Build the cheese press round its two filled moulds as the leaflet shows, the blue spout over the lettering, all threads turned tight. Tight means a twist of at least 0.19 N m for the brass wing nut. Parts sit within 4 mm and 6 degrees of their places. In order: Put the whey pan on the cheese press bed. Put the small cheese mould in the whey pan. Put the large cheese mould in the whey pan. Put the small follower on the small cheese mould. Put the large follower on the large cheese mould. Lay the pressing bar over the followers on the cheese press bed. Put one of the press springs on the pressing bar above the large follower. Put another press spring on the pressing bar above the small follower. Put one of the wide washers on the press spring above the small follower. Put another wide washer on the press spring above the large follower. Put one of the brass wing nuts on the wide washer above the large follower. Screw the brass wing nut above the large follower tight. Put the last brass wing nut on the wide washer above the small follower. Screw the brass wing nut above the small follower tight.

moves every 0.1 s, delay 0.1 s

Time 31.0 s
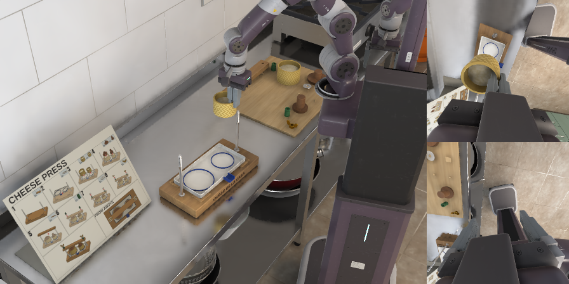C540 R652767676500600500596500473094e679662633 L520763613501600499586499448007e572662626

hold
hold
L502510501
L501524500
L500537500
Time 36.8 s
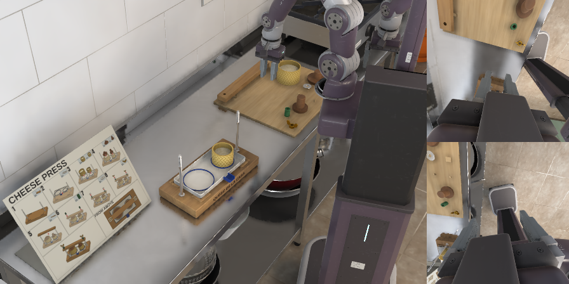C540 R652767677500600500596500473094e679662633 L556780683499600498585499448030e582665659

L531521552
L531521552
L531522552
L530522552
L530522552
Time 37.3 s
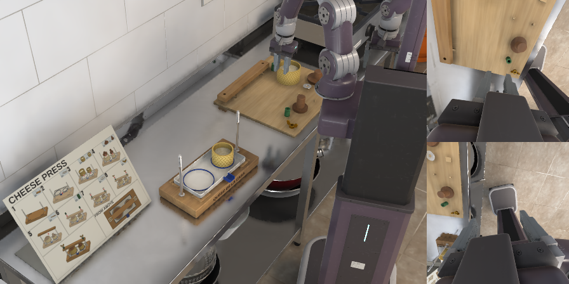C540 R652767677500600500596500473094e679662633 L571792711499600498585499448030e586677681

L530522552
L531521552
L531521552
L530521551
L528521548
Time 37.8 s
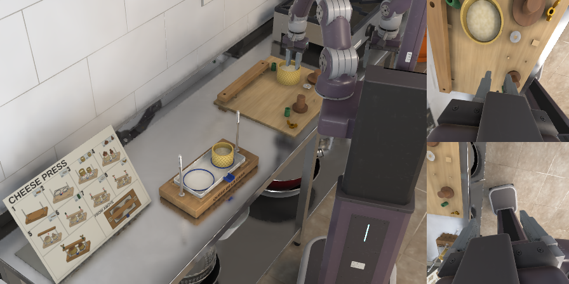C540 R652767677500600500596500473094e679662633 L585803737499600498585499448030e593690696

L523516538
L516511526
L510506515
L506503508
hold
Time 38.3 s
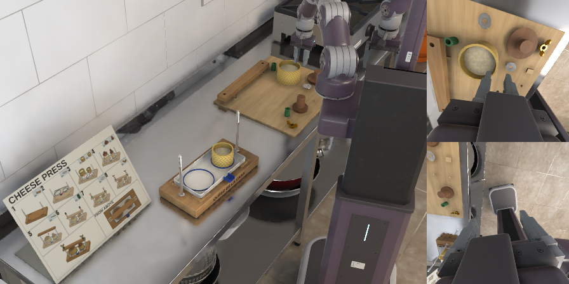C540 R652767677500600500596500473094e679662633 L595811756500600499585500448030e599706706

hold
hold
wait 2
L501498498
hold
hold
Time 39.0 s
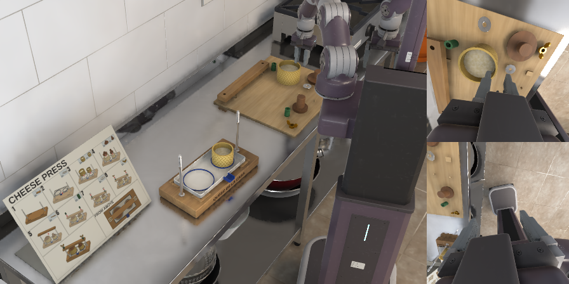C540 R652767677500600500596500473094e679662633 L595811756500600499585500448030e600706706

hold
L498510500
L497520501
L498523501
L499521499
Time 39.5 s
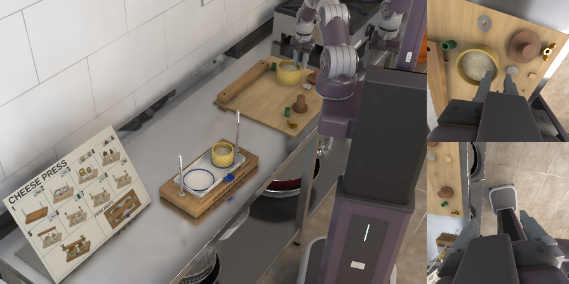C540 R652767677500600500596500473094e679662633 L594818757500600499585500448030e599712708

L500515498
L501509499
hold
hold
L500499499501500500470
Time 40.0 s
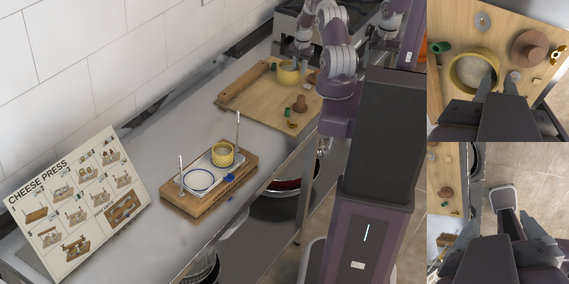C540 R652767677500600500596500473094e679662633 L594823757500600499585500448030e599716709

hold
hold
hold
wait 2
L499484497
L496469494500499500500
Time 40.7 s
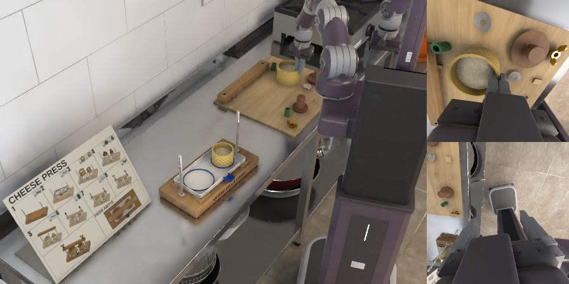C540 R652767677500600499596500473094e679662633 L594822756500600499585499448006e598714708

L485461483500498501500
L473462469500497501500
L465469460500496501500
L461477456500496501500
L459484455500495501500
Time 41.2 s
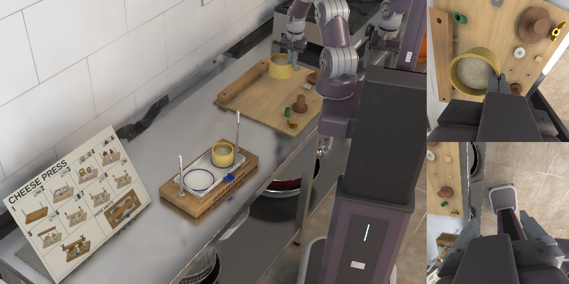C540 R652767677500600499596500473094e679662633 L582807743500600500588500452006e592697700

L458487454500495501500
L459489454499495501500
L459489454499495501500
L458488454500496501500
L458488453500496501500
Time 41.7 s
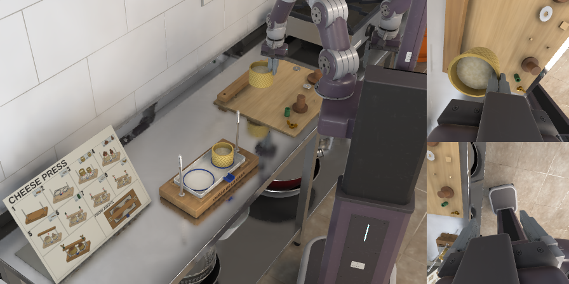C540 R652767677500600499596500473094e679662633 L557801716501600500592499461006e576684683

L458488453500495501500
L459489454500495501500
L459489454500495501500
L458489453499495501500
L458488453499496502500
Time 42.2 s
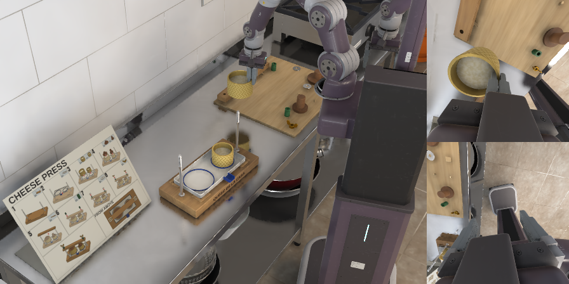C540 R652767677500600499596500473094e679662633 L537796694501600500595499469006e566680671

L459489453500496502500
L461489451500495502500
L463489449500495501500
L466490447500495501500
L468491446499495502500
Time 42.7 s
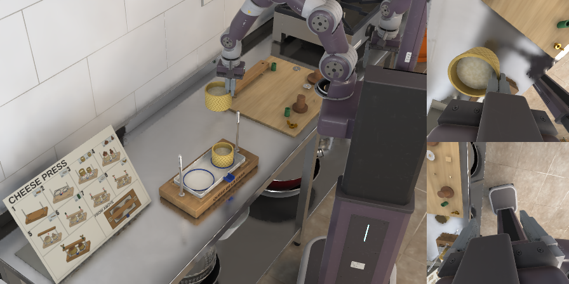C540 R652767677500600499596500473094e679662633 L515792665501600500598499479006e554678651

L473492444499495502500
L477492442500495501500
L482494440500495501500
L486495438499495502500
L492496437499495502500
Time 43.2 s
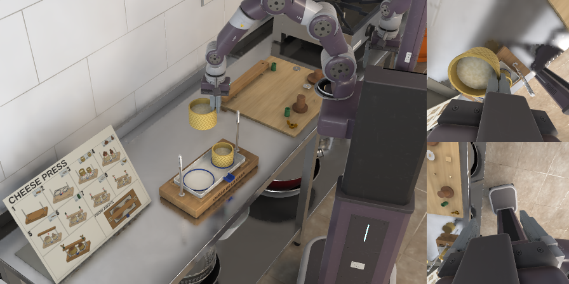C540 R652767676500600500596500473094e679662633 L504789634501600500599499488006e550679634

L495497437499496501500
L497501438499496501500
L498507439499495501500
L498517443499495501500
L498526450499496501500
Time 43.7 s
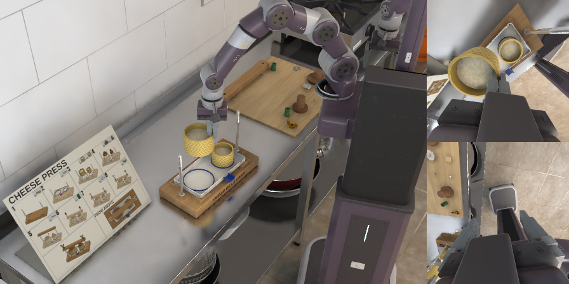C540 R652767676500600500596500473094e679662633 L502794601501600500600499497006e547685616

L499527469
L500523487
L501515496
L501507499
hold
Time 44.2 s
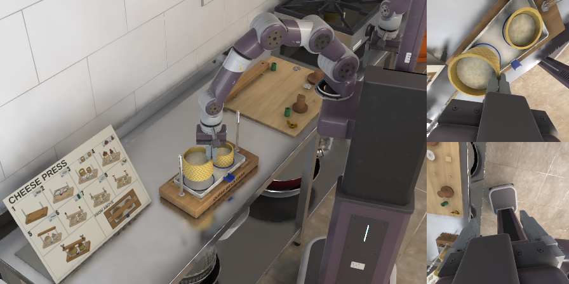C540 R652767676500600500596500473094e679662633 L502805593501600500600499499006e543693610

hold
hold
L501498501500500502500
L501498501
hold
hold
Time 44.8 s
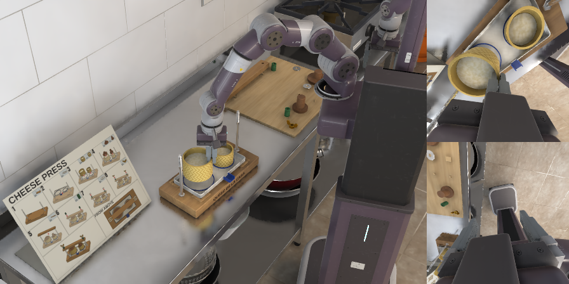C540 R652767676500600500596500473094e679662633 L502805593500600500600500499006e543693610

hold
hold
hold
L501497502
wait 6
L503504500
L504512500501499501500
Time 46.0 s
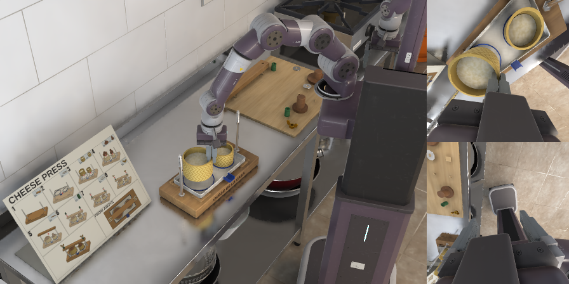C540 R652767676500600500596500473094e679662633 L502806593500600500600500499006e543694610

L503515500
L502513500
L502509500
L501504501
L501501501
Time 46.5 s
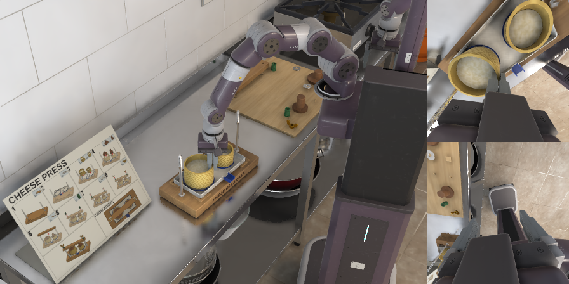C540 R652767676500600500596500473094e679662633 L503814593500600501600500500006e541699608

L502501501
L502501500
L501501500
hold
hold
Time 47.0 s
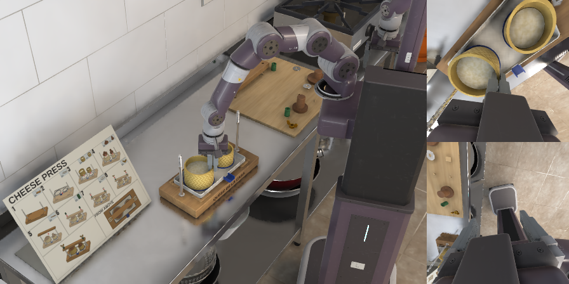C540 R652767676500600500596500473094e679662633 L503815593500600500600500499006e540700608

L501498500
hold
hold
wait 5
L501499501500500500523
hold
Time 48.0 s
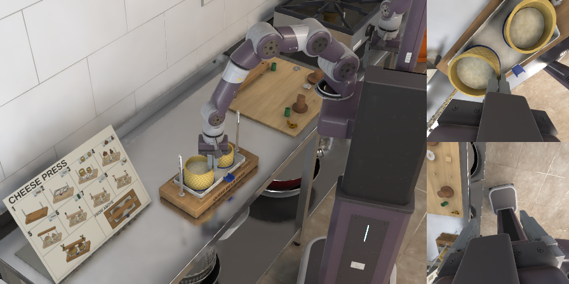C540 R652767676500600500596500473094e679662633 L503815593500600500600500499027e540700608

hold
hold
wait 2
L502485502
L502472507
L503471525500501500500
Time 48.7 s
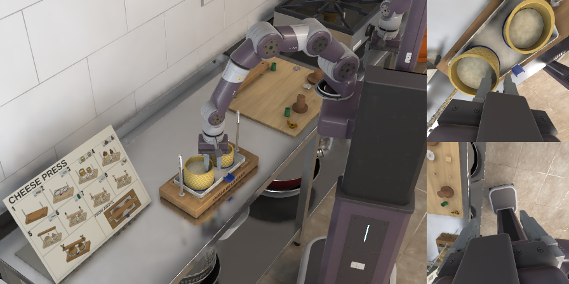C540 R652767676500600500596500473094e679662633 L503811593500600500600500499029e542695610

L505477545500501500527
L506486557500502500500
L506494561
L506498563
L506499562501502500500
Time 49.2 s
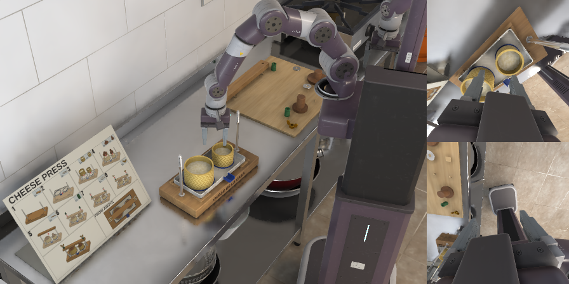C540 R652767676500600500596500473094e679662633 L505803619499600499600501497056e544687627

L507500562
L508500562501502500500
L511500561
L515501560501502499500
L521501559501502499500
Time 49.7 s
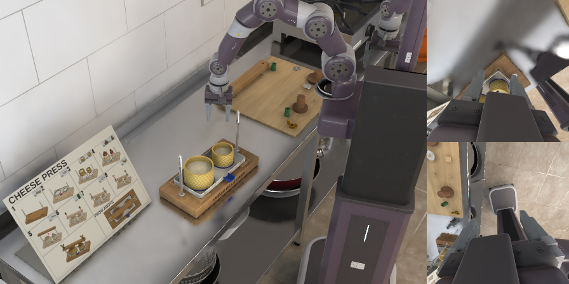C540 R652767676500600500596500473094e679662633 L508803649499600499600501494056e546686643

L527502556501502500500
L534503552501502500500
L541504547501502500500
L546505541501502499500
L550506536501502499500
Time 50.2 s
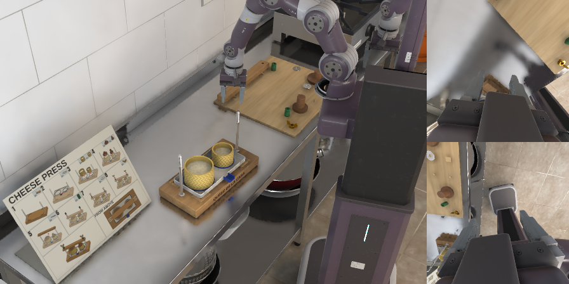C540 R652767677500600500596500473094e679662633 L523804678499600499600501490056e554686662

L554507530
L557507526501501500500
L559507522501502499500
L559507520500502499500
L559507519500502499500
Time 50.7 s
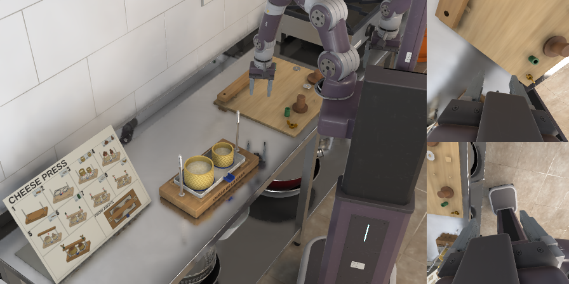C540 R652767677500600500596500473094e679662633 L554808695499600499599501487056e572685678

L560507519
L559507519501502499500
L556507517
L545505513
L532503509500501499500
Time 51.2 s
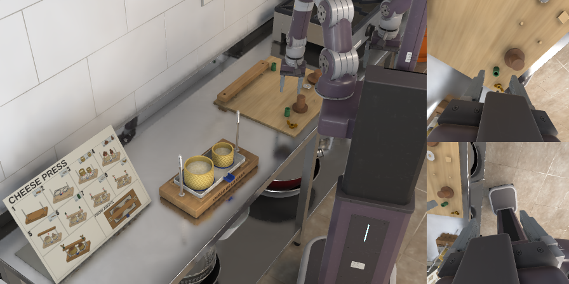C540 R652767677500600500596500473094e679662633 L581812705499600499599501484056e588687687

L519502505
L510501502
L505500500501500499500
hold
hold
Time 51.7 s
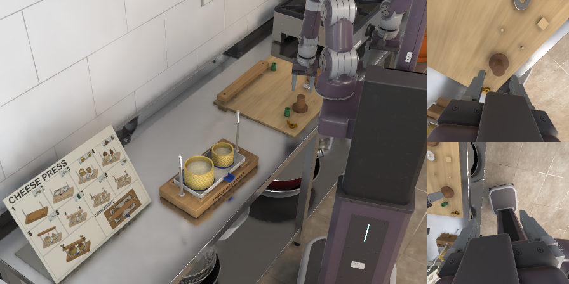C540 R652767677500600500596500473094e679662634 L591813708500600499599500483056e595689689

hold
hold
hold
L500499498
hold
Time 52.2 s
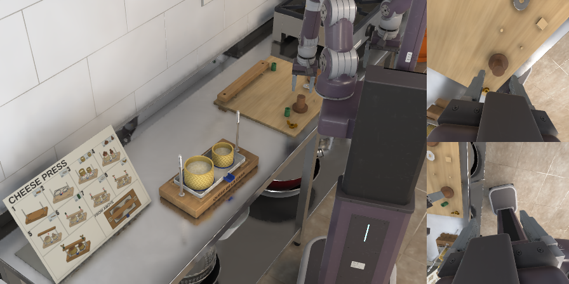C540 R652767677500600500596500473094e679662634 L591813708500600500599500483056e595689689

L500499498
hold
hold
L502511499
L503524498500501500500
L502530499
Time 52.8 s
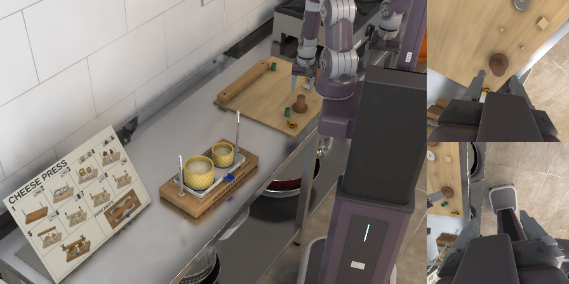C540 R652767677500600500596500473094e679662633 L591817707500600499599500483056e595693692

L501528499
L500519499
L500510498
L501504498
hold
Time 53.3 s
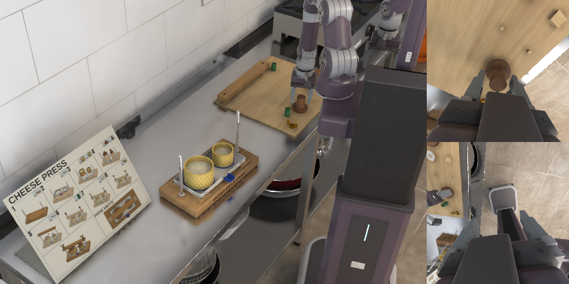C540 R652767677500600500596500473094e679662633 L591828707500600499598500483056e594702696

hold
L500499499501500500460
L500499499500500500460
L501499499500500500460
L501499499500500500490
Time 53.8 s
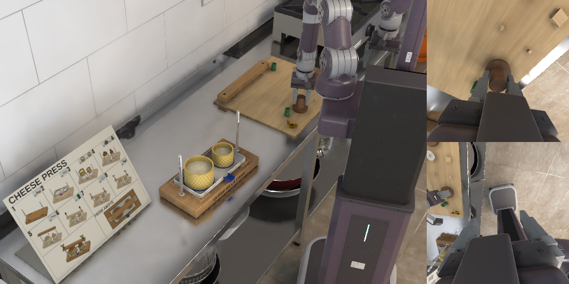C540 R652767677500600499596500473094e679662634 L591828707500600500598500482033e594702696

L501499499500500500490
L501499499500500500490
hold
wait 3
L500484498
L498468496
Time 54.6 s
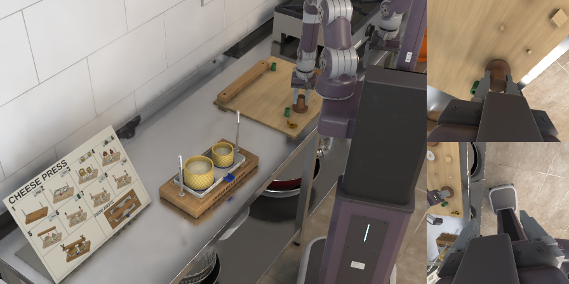C540 R652767677500600499596500473094e679662634 L591828707500600499598500482033e594700695

L491456488
L484450479
L477451471
L471456466
L468461463
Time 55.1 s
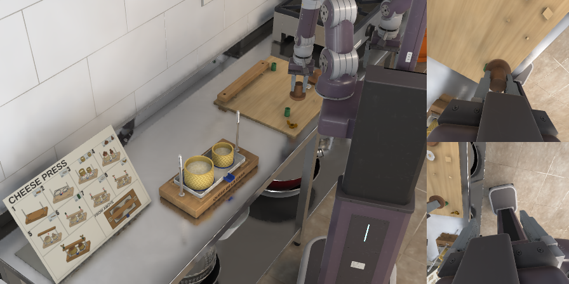C540 R652767677500600499596500473094e679662634 L583804698500600500598500482033e588678677

L466464461
L466467459499500501500
L465469458
L464470457
L463471457
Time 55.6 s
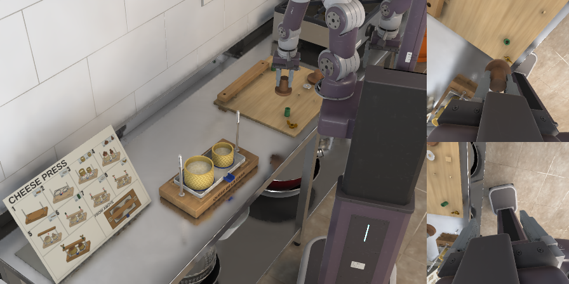C540 R652767677500600499596500473094e679662634 L565786677501600501598500482033e584665653

L463472457
L463472457
L463473457
L462475456
L462478455499501501500
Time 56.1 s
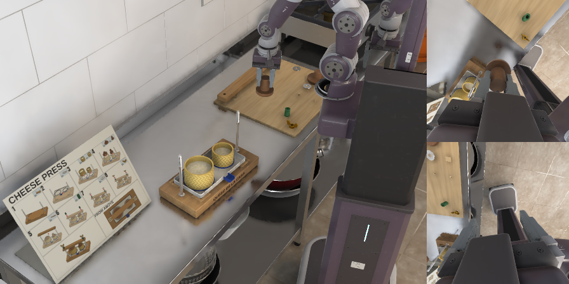C540 R652767676500600499596500473094e679662634 L545772655500600501598500483033e585660639

L461481454
L460484454
L461490454
L462504455
L465520459
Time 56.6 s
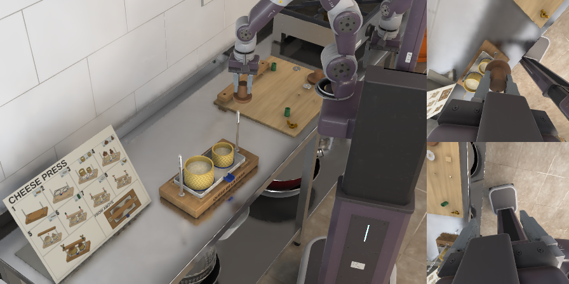C540 R652767676500600500596500473094e679662634 L526764633501600501598500482033e578661633

L472537468
L481550478
L489557486
L495556493
L499544497499500501500
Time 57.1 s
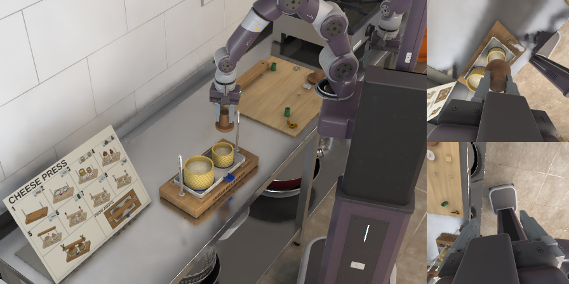C540 R652767676500600500596500473094e679662633 L512789618501600501598499482033e553678625

L501530499
L501517500
L501509500
L501503500
hold
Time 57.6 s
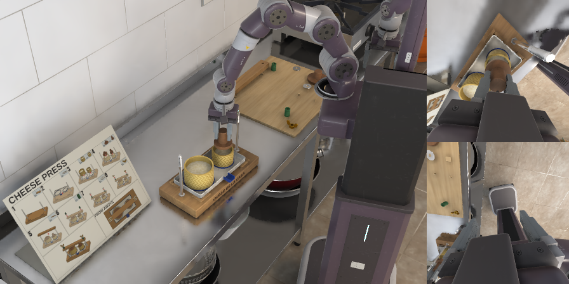C540 R652767676500600500596500473094e679662633 L512801617500600500598500482033e548684624

L501499500
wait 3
L501499501
L502499502
hold
hold
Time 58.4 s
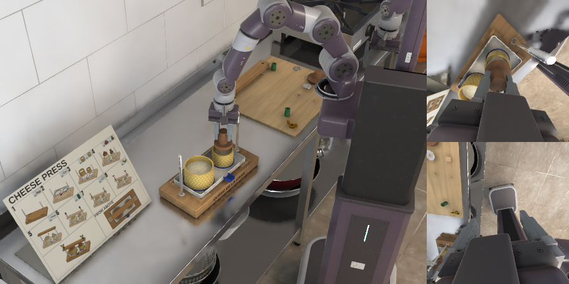C540 R652767676500600500596500473094e679662633 L512801618500600500598500482033e548684624

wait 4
L500504499
L500509499
L500509500
L501507500
L501511500
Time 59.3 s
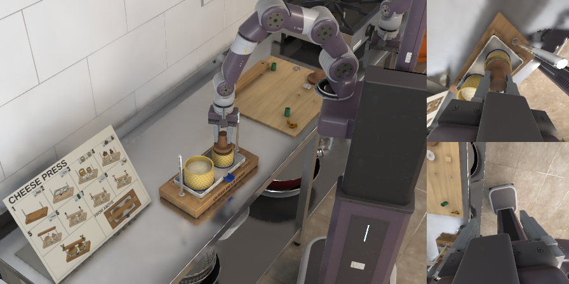C540 R652767676500600500596500473094e679662633 L511804617500600500598500482033e546686624

L501515500
L501513500
L501507500
L501503500
hold
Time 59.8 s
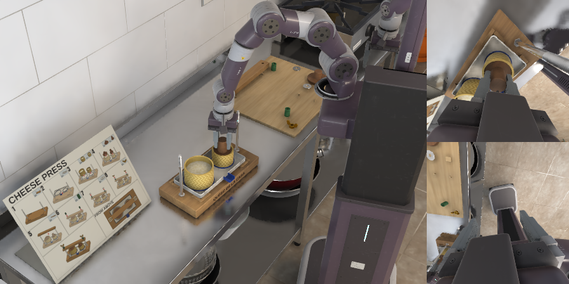C540 R652767676500600500596500473094e679662633 L511811617500600500598500482033e543691623

hold
hold
L501499500
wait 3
L501499500500500500523
hold
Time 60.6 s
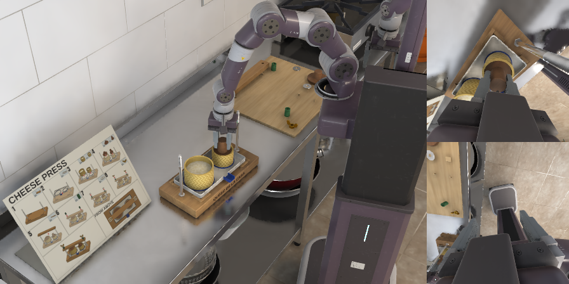C540 R652767676500600500596500473094e679662633 L511811617500600500598500482033e543691623

hold
hold
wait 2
L501484500
L502468501
L507453504
